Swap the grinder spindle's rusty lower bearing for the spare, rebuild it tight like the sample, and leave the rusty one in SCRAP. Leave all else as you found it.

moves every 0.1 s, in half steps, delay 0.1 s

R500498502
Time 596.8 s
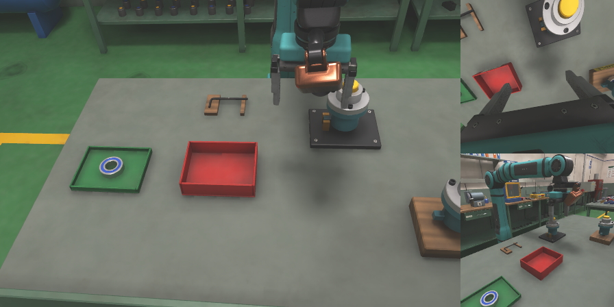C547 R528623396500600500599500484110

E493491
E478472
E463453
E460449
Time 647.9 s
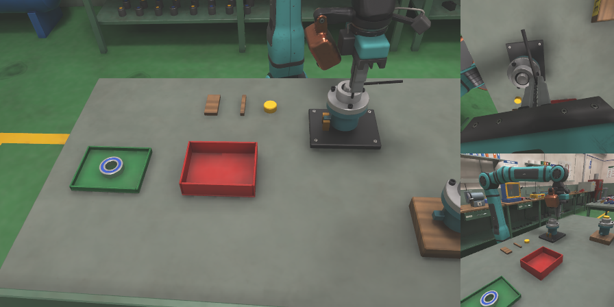C547 R552629411499600500493500400004

R498500501500592500500
R498500501500548500500
hold
hold
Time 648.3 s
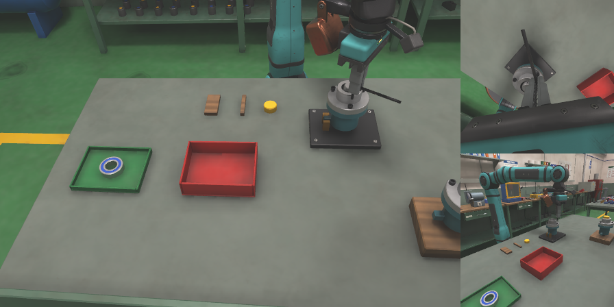C547 R552629411499600501438500421004

hold
R500500503
R500510503
R500522503
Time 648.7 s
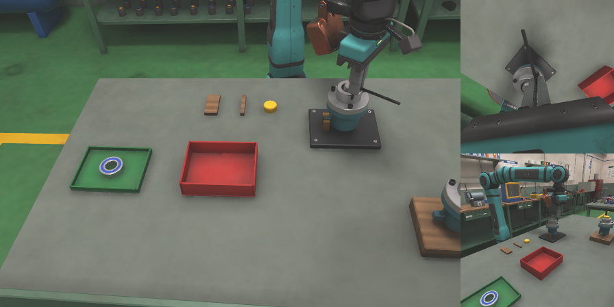C547 R552630411499600501437500422004

R500526503
R498522501
R498512501
hold
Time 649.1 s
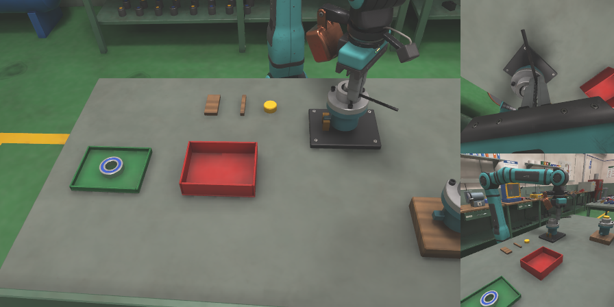C547 R552634411499600501437500422004

R500504503
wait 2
R500484503
R500468503
R500466503
hold
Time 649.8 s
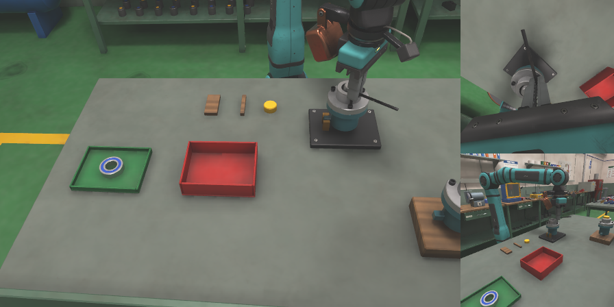C547 R552631411499600501437500422004

hold
hold
hold
R500510500500496500500
R500520500500492500500
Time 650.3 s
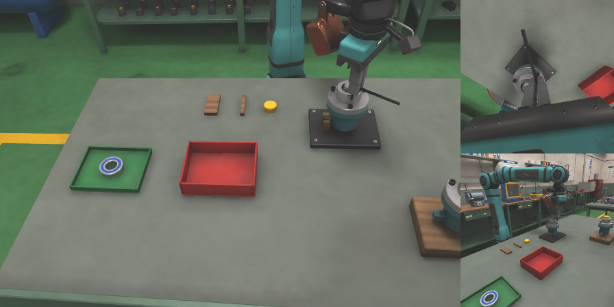C547 R552630411499600501437500422004

R500526500
R500520503
R500512503
hold
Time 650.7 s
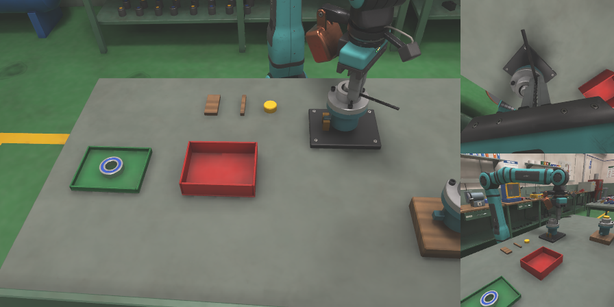C547 R552633411499600501440500420004

hold
hold
R500498503500454500500
R501498504500410500500
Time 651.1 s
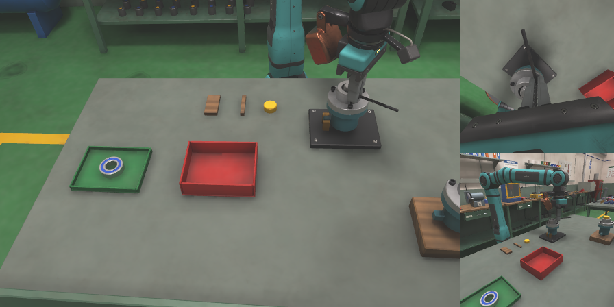C547 R552634411499600501440500420004

R502498506499376498500
R501498506499366498500
R500498506500364500500
R498498506500362500500
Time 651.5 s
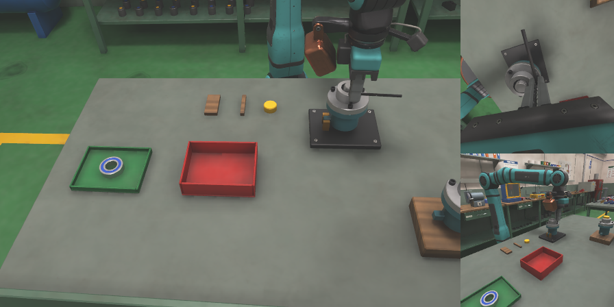C547 R552634411499600500495500400004

R497498506500362500500
R498498506500362500500
R497498505498362499500
R496498504499362499500
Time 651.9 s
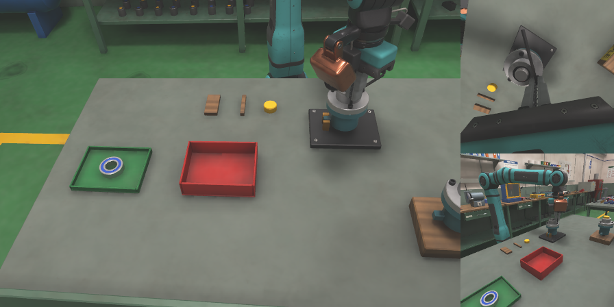C547 R552634412499600500569501427004

R495498503499364498500
R496498502500364500500
R496498501500362500500
R496498500500362500500
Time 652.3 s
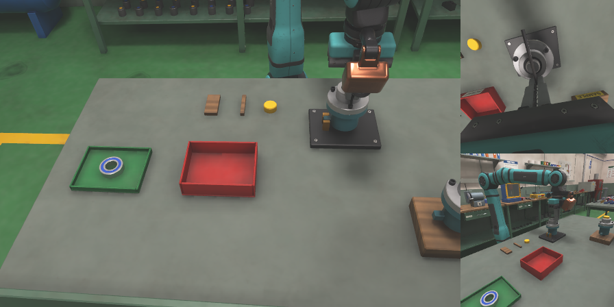C547 R551634412500600499600500499004

R496498499500362500500
R496498498500362500500
R498498499500362500500
R499498499500362500500
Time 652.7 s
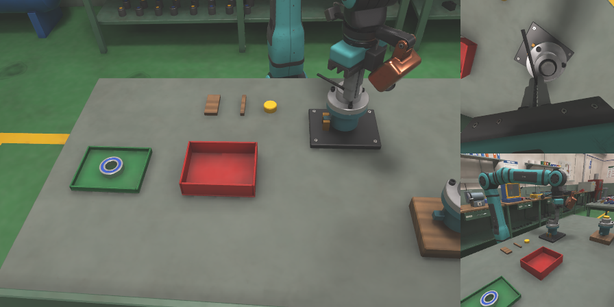C547 R551634412501600499562500578004

R499498498499362498500
R499498498499362498500
R500498498500362500500
R502498498500362500500
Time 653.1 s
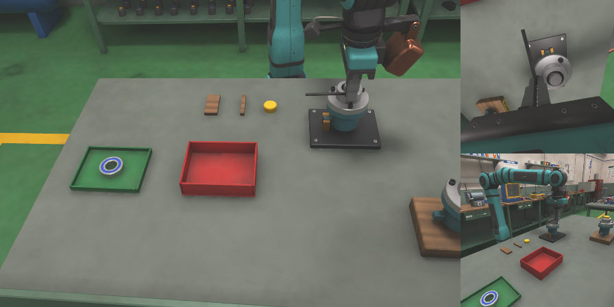C547 R550634411502600499496501600004

R502498499501360502500
R503498499502358501500
R503498500500358500500
R503498500500360500500
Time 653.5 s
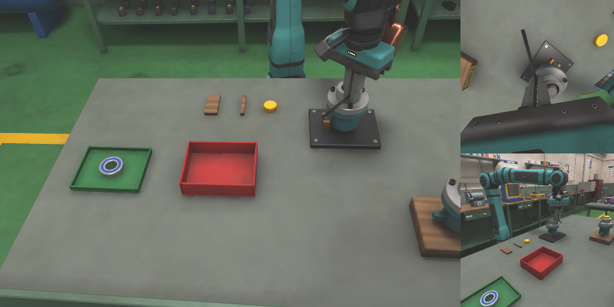C547 R551634411501600501425500566004

R503492501500400500500
R501484502500456500500
R498482502500530500500
R498486502498586500500
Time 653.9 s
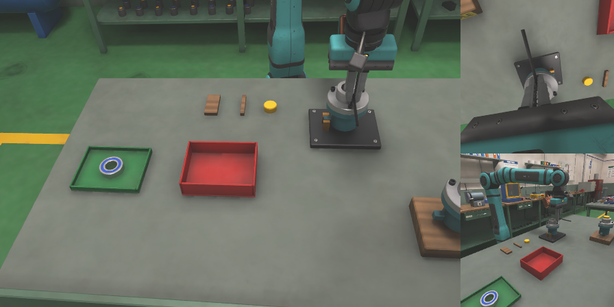C547 R551633410500600502401500511004

R496494503500622500500
R497496503500636500500
R496498505500640500500
R498498507500640500500
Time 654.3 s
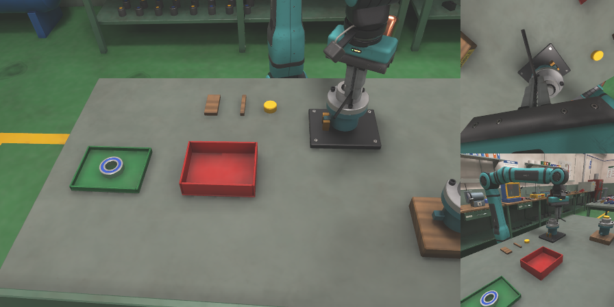C547 R551632410501600501423500563004

R498498506498638499500
R499500506498636499500
R498500506498636499500
R500500506500636500500
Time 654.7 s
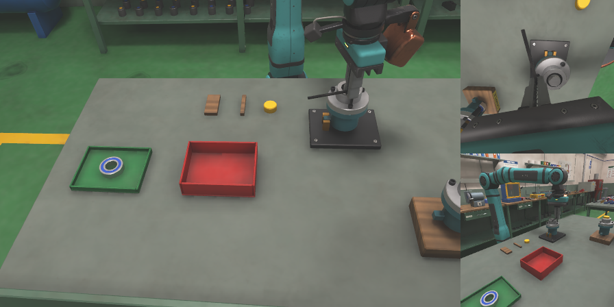C547 R550632411501600500493500600004

R501498506500638500500
R502498506500638500500
R503498505500638500500
R504498504500636500500
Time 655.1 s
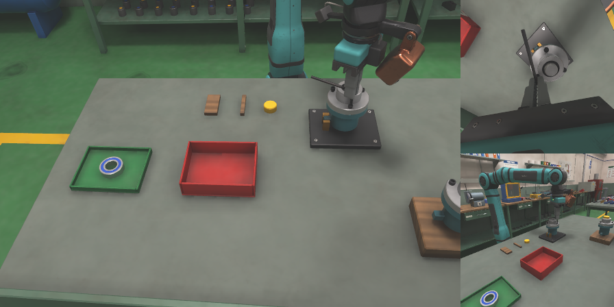C547 R551632412501600499574500567004

R504498505500636500500
R505498504500636500500
R503498503500638500500
R504498500500638500500
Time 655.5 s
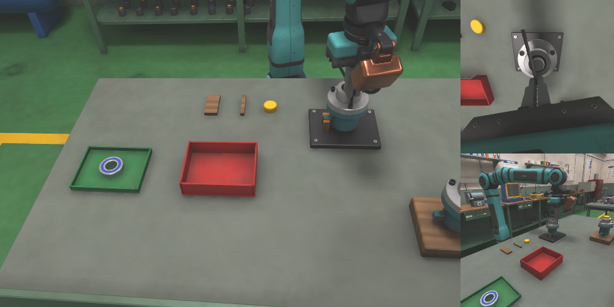C547 R551632412500600499600500504004

R504498499500638502500
R504498499501636502500
R503498501500636500500
R501498499500636500500
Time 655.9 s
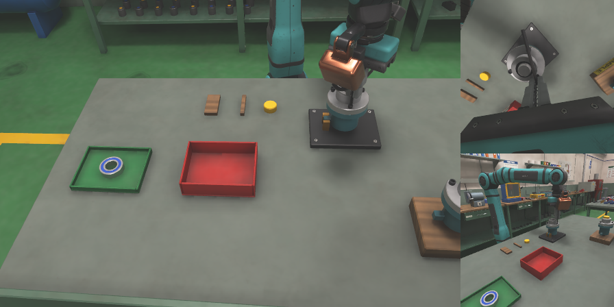C547 R552632412499600499572500431004

R501498498500638500500
R501500498500638500500
R500500498500638500500
R498500498500638500500
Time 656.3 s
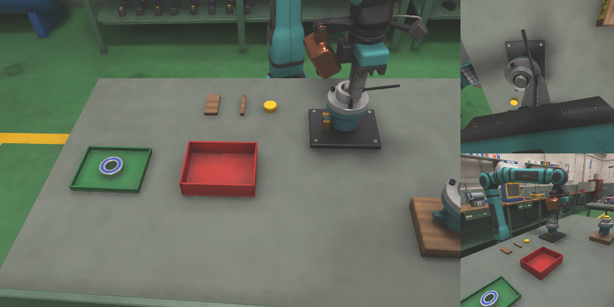C547 R552632411499600500500500400004

R498502498500610500500
R498508501
R498508501500526500500
hold
